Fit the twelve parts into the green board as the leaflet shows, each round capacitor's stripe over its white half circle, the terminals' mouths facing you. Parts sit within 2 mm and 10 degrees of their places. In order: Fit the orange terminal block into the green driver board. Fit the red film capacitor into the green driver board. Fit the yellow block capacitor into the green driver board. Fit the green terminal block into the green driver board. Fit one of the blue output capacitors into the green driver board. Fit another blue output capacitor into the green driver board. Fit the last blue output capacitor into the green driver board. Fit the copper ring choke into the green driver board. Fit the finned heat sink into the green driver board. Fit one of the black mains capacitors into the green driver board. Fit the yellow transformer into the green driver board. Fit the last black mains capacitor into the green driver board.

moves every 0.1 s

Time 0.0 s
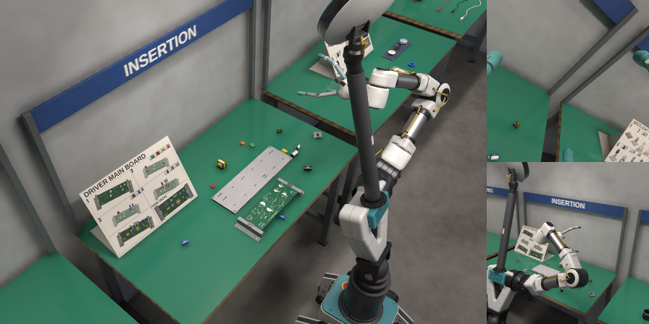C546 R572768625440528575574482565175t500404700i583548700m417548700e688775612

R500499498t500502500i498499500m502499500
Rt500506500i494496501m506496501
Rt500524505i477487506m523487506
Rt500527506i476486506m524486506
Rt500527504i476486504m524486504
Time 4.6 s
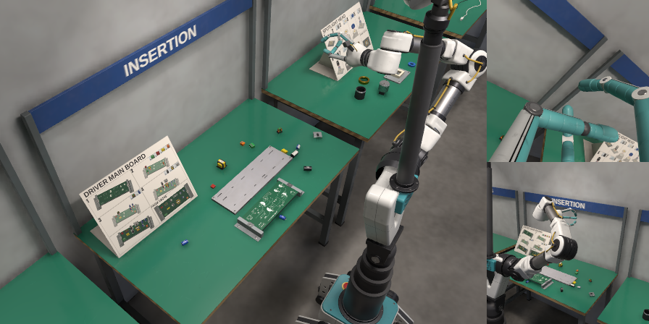C546 R574730624440527576574482565052t500553654i519511700m481511700e700728594

R499470498e506470495
R499471499e505471496
R499472499e505471496
R499472499e505472497
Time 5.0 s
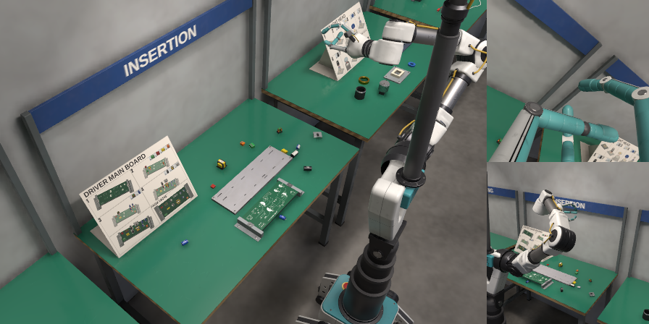C546 R573720624440527576574482565052t500553654i519511700m481511700e701717591

R500472499e505472497
R500472498e505472498
R500471498e505471497
R499471498e504471498
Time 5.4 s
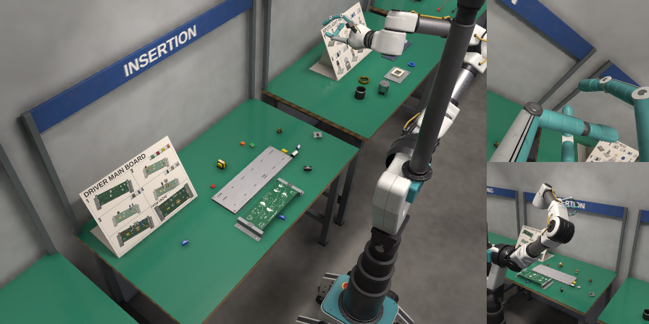C546 R573712624440527576574482565052t500553654i519511700m481511700e701706589

R499471499e504472498
R499471499e504472498
R499471499e504472499
R499470498e504472499
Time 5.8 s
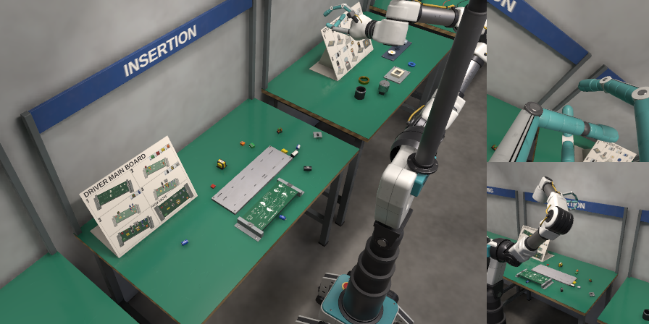C546 R573703624440527576574482565052t500553654i519511700m481511700e702695588

R500470498e504472499
R500470498e504472499
R500470499e504472500
R500469499500500499500e503472500
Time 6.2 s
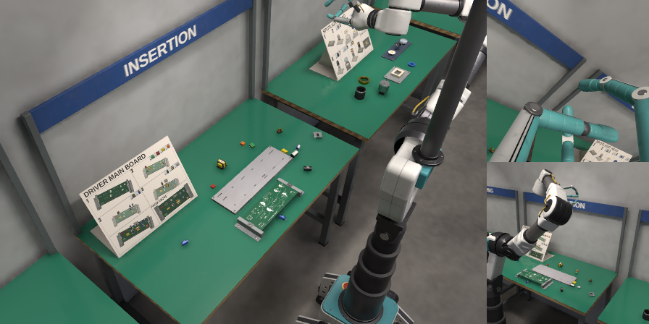C546 R573694624440527576574482565052t500553654i519511700m481511700e702685586

R499470499e503473500
R499472498e503474500
R499472498500500500500e503475501
R500471498e504475501
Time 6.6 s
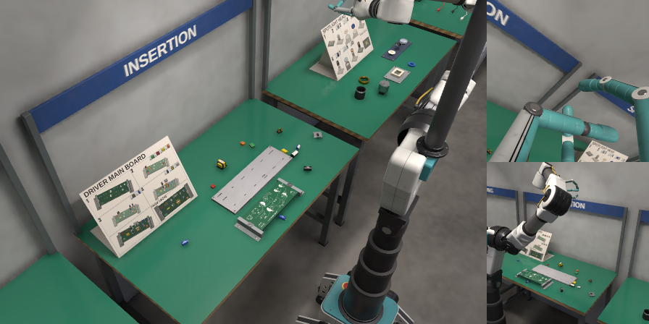C546 R573685624440527575574482565052t500553654i519511700m481511700e702675585

R500471498e504474501
R500469498e504473500
R500470498e504473500
R500471498e504474500
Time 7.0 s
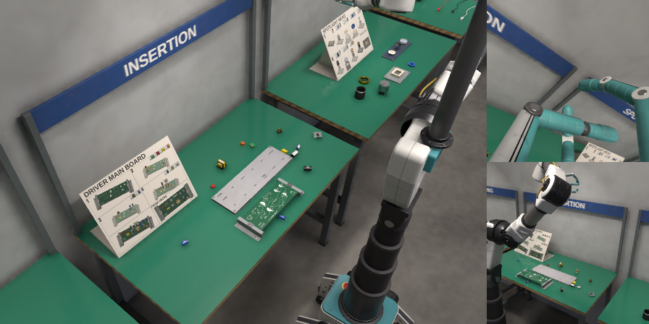C546 R573676624440527576574482565052t500553654i519511700m481511700e702665584

R500475498e504475501
R500479498e504478501
R499483498e504484501
R499488498e504491501
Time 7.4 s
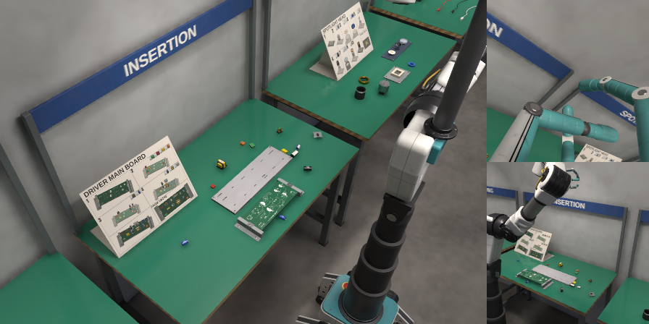C546 R573670624440527575574482565052t500553654i519511700m481511700e703656583

Re504497501
hold
hold
hold
hold
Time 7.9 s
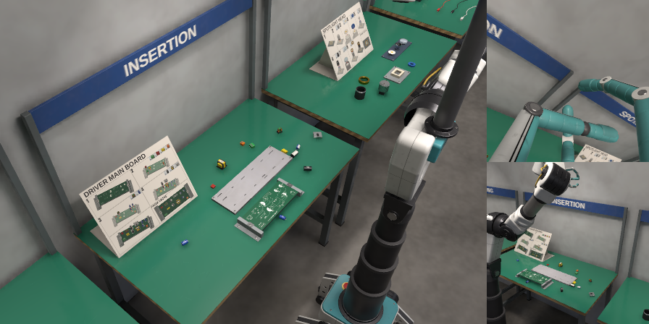C546 R572669624440527575574482565052t500553654i519511700m481511700e703654583

B502503506
B506509517
B511516531
B515523544
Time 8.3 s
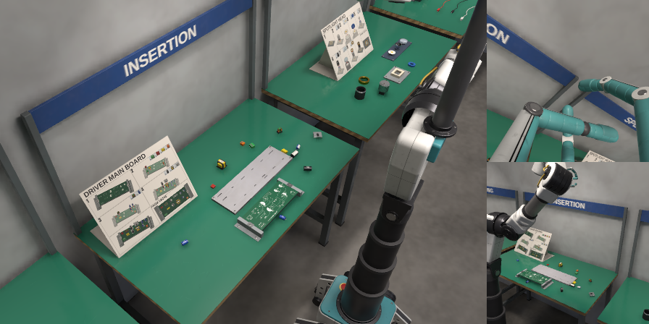C546 R564669621437527572571482568052t500553654i519511700m481511700e694654584

R493498494 B519529555
B522534564
B525537571
B526539575
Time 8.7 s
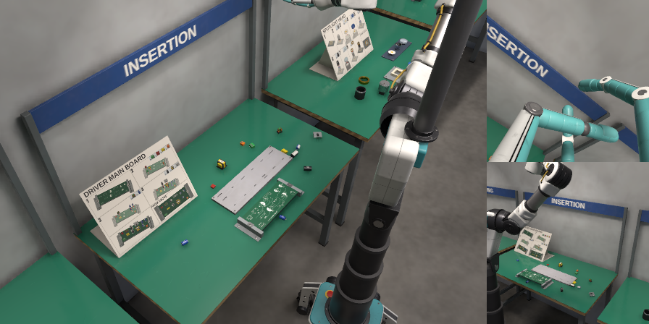C546 R531669603427527562559482578052t500553654i519511700m481511700e660652586

B526540578
B526540578
B525539574
B523536568
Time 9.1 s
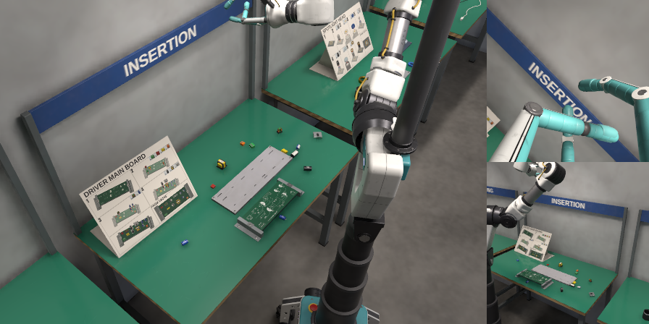C546 R484669564413528542538481591052t500553654i519511700m481511700e620653583

B521531561
B518526551
B513520539
B509513526
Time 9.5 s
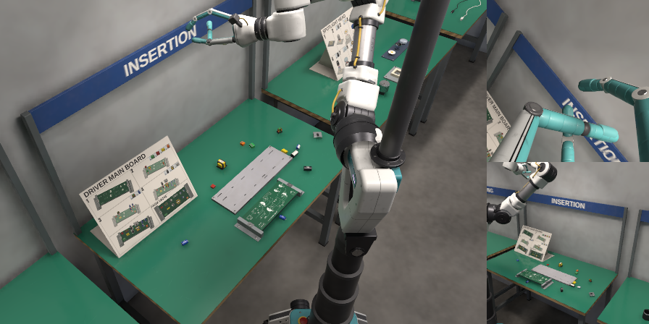C546 R462669535408528528524481595052t500553654i519511700m481511700e593655576

B504506513
hold
hold
hold
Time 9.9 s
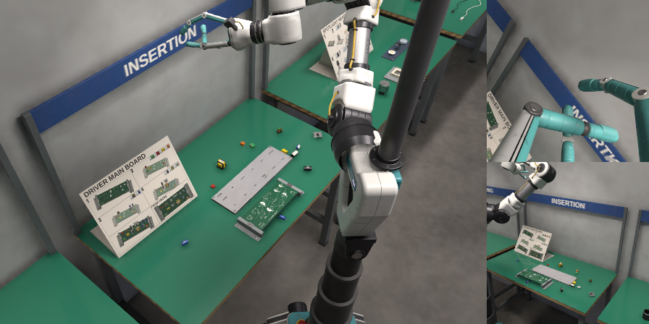C546 R460668532407527526521482596052t500553654i519511700m481511700e590656576

hold
hold
hold
hold
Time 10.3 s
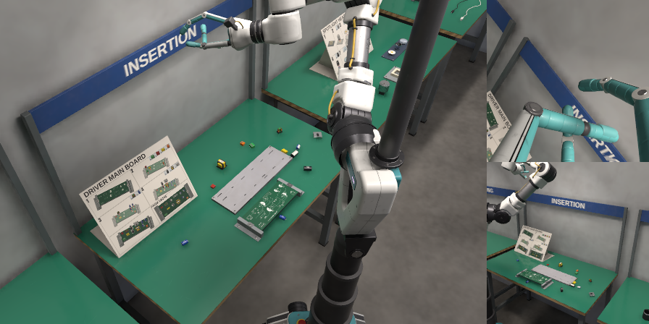C546 R460669532407527526521482596052t500553654i519511700m481511700e589654575

hold
hold
hold
R497511496506495499500
R493525493513490497500
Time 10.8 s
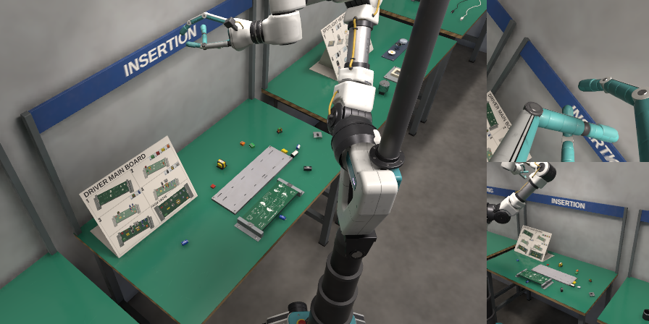C546 R460669531407527525521481596052t500553654i519511700m481511700e589654575

R488545489520484494500
R485558486524480493500
R485568482524476492500
R487572479522474492500
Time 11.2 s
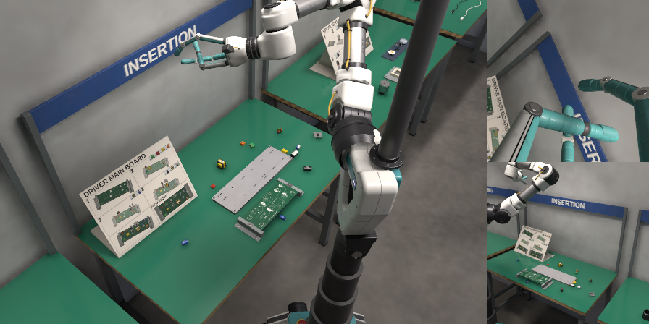C546 R455685527405529514500458591052t500553654i519511700m481511700e585660581

R491574477519474492500
R495575475515475492500
R498574474511475492500
R501574473508476492500
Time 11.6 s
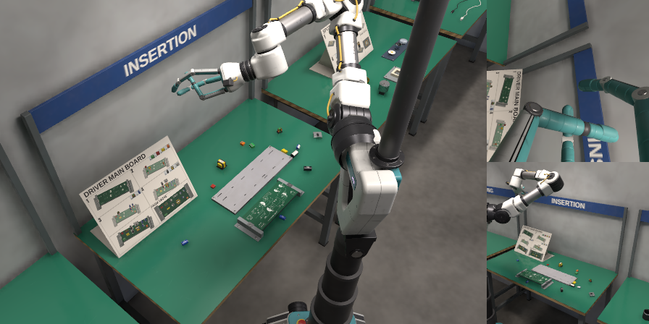C546 R452710519407537494472444578052t500553654i519511700m481511700e578671589

R503574474503477492500e486546523
R506575475499478492500e489545520
R508575477494480491500
R510576480490482490500
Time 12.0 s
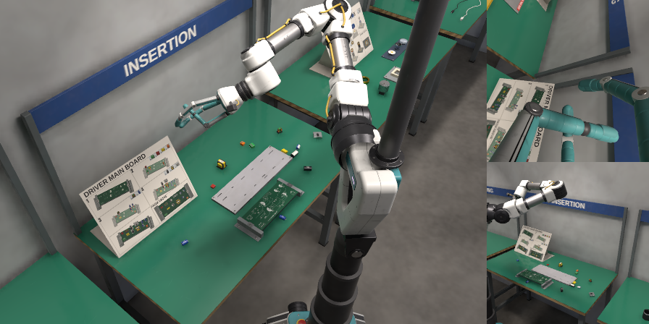C546 R453731512414544475452445568052t500553654i519511700m481511700e573685595

R512576483486485490500e496533511
R515577486483488490500e496520507
R520577489479491490500
R526576492476494489500
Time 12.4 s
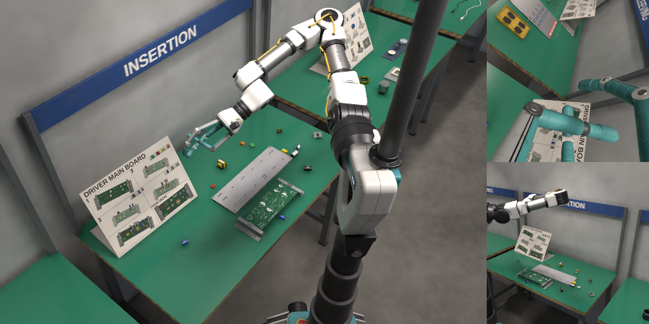C546 R458759505426547452434464566052t500553654i519511700m481511700e571696599

R533575494474497489500
R539573496472499489500
R547571497470502489500
R552568499469505489500
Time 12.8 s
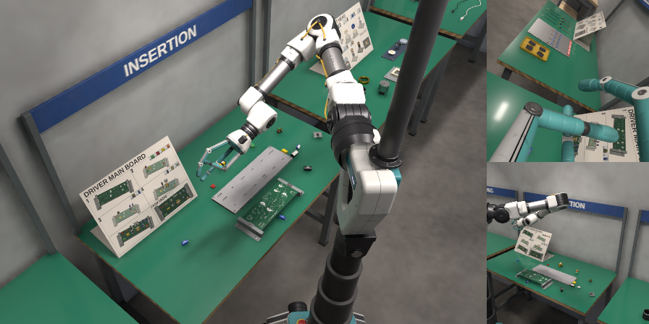C546 R469782503432538437430493571052t500553654i519511700m481511700e569703600

R557564502469509489500
R559560506470513490500
R561557510472517490500
R561554514475520490500
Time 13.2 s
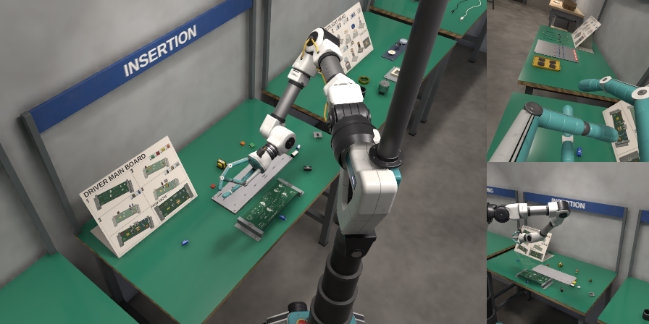C546 R486801505428525435440525576052t500553654i519511700m481511700e570717602

R562551519478524491500
R563549522481527492500
R564546525485531494500
R563543525489533495500
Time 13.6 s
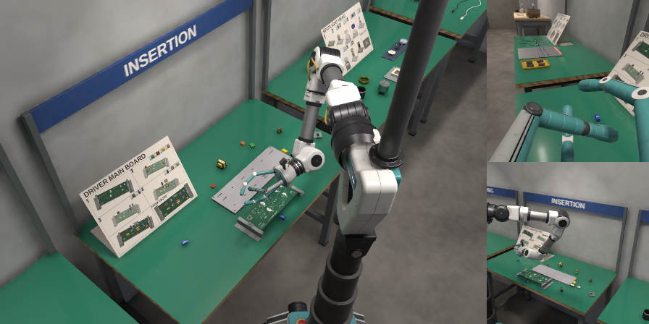C546 R505817512414519452465548581052t500553654i519511700m481511700e576734601

R562539525493534495500
R559536524496535495500e547554484
R558533523500534494500
R557531521503534494500
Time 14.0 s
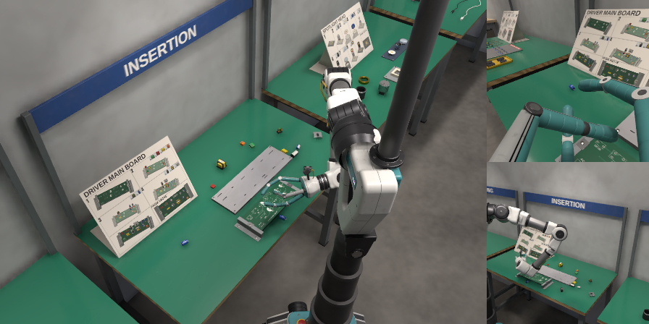C546 R520828521404521480494555584052t500553654i519511700m481511700e589752597

R557529519505533493500
R555527516506532492500
R553523512507530491500
R550520509508528490500
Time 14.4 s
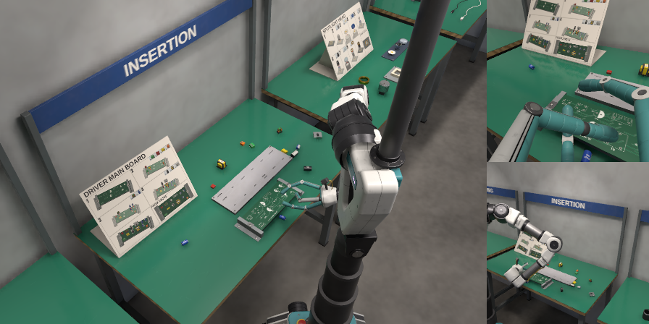C546 R540839530406529519531549581052t500553654i519511700m481511700e605765587

R544516506508524490500
R537513505507520491500
R524508503505514494500
R512504501
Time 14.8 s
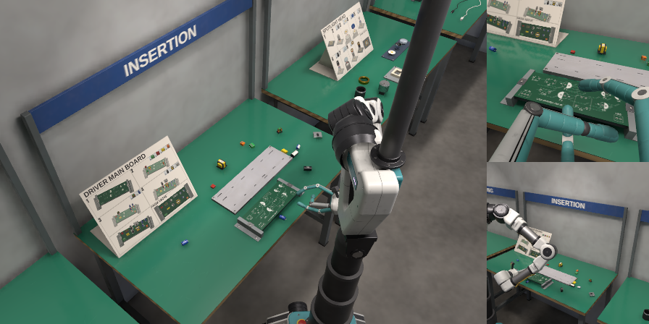C546 R554844534416535542554539575052t500553654i519511700m481511700e617772578

hold
hold
hold
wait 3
R497500499
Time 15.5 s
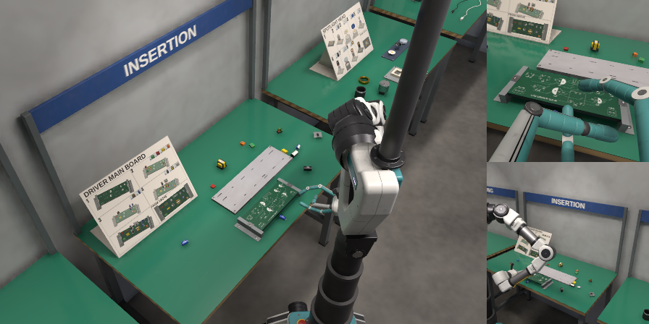C546 R555844534418535545557537573052t500553654i519511700m481511700e618773577

R496500499
hold
hold
hold
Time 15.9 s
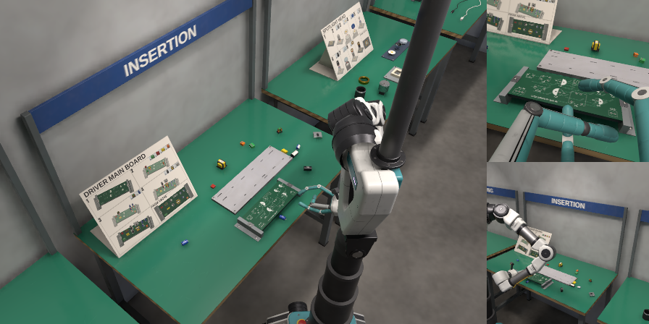C546 R554845534418535545557538573052t500553654i519511700m481511700e618773577

R499499500
R496499506497501500500
R491499516494502501500
R483498533490505502500
R476498548486508502500
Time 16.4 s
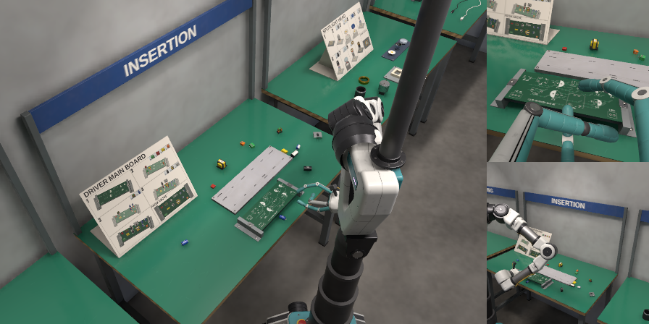C546 R553845539419537545558542570052t500553654i519511700m481511700e615770580

R469498560482510503500
R466498567479512503500
R464497571478513503500
R464497572478514503500
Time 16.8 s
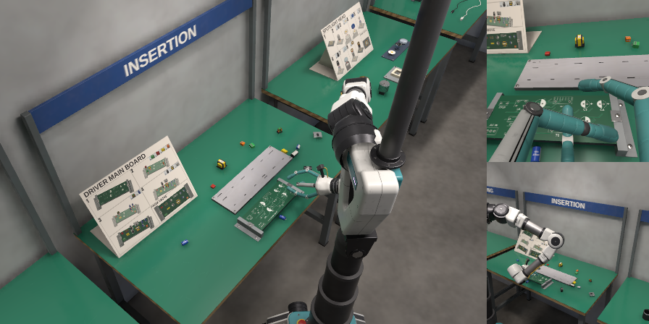C546 R543845559422544545563557553052t500553654i519511700m481511700e603755593

R463497572479515503500
R463497572479515504500
R463497572480516504500
R463497573480516504500
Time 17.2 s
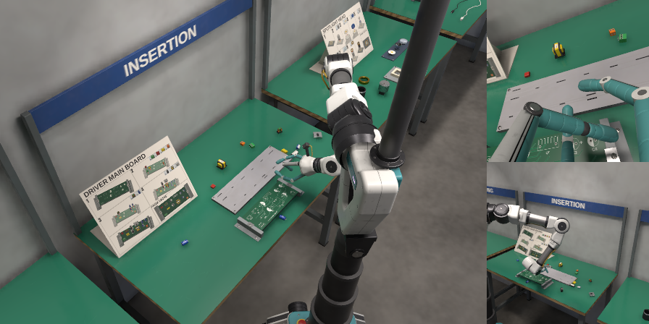C546 R532845583427551546567569528052t500553654i519511700m481511700e584735601

R463496573480517503500
R464496573480517503500
R464497573481518503500
R464499573481518504500
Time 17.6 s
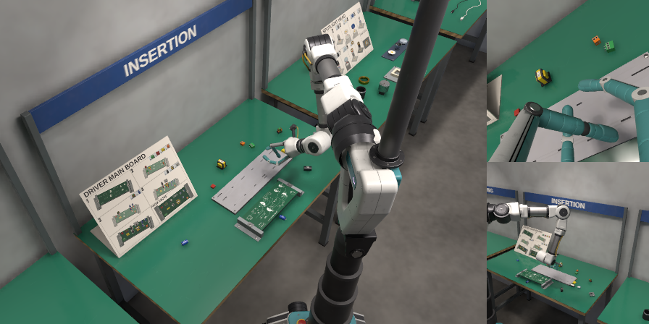C546 R521845606433559546566575500052t500553654i519511700m481511700e565718601

R465505573482519504500
R465511572482519503500
R467521569483518503500
R469528565485517503500
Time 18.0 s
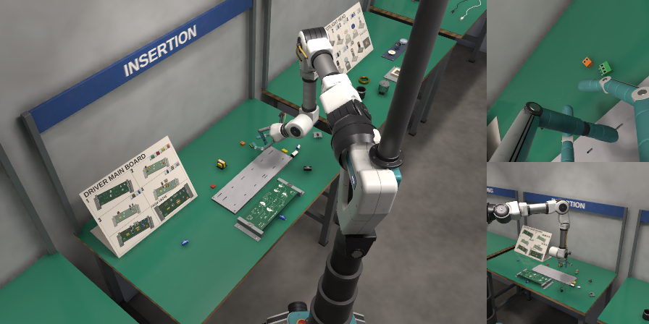C546 R510849629440565546560575473052t500553654i519511700m481511700e562712600

R476536552488514502500
R483539538491510501500
R489534523495506500500
R493526512
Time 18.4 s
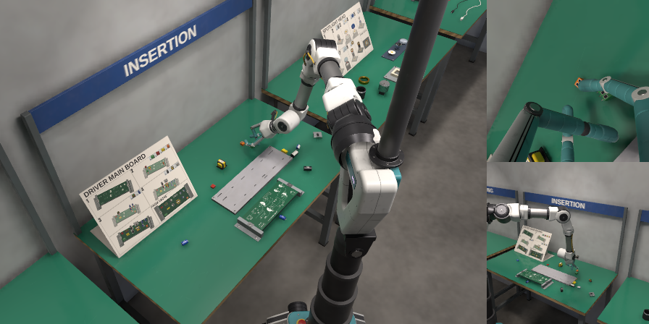C546 R504862644444569546554572457052t500553654i519511700m481511700e572725602

R496515504
hold
hold
hold
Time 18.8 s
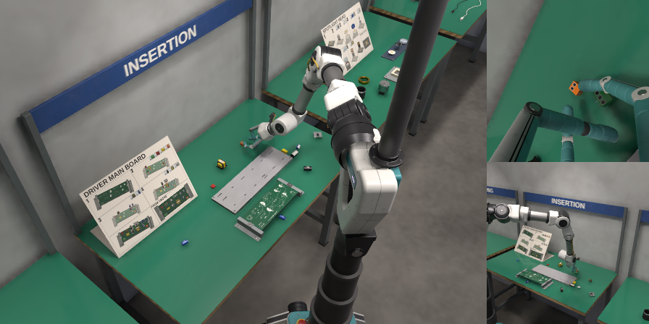C546 R503866646445570546554572456052t500553654i519511700m481511700e575731602

hold
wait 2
R501497498
R502496498
hold
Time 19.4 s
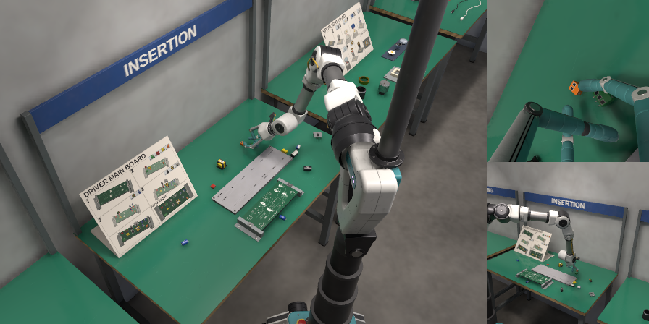C546 R503866645445570546554572456052t500553654i519511700m481511700e575731602

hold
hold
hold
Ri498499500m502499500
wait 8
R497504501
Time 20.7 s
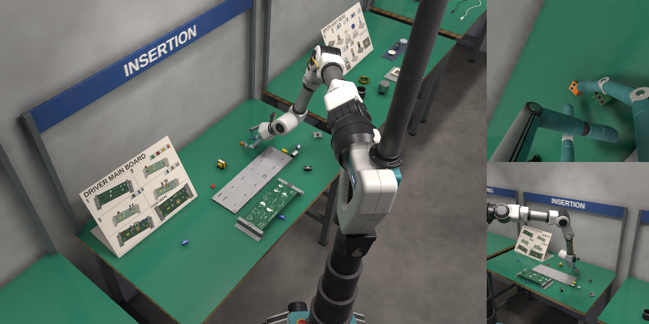C546 R503865646445570546554572456049t500553654i518510700m482510700e575730602

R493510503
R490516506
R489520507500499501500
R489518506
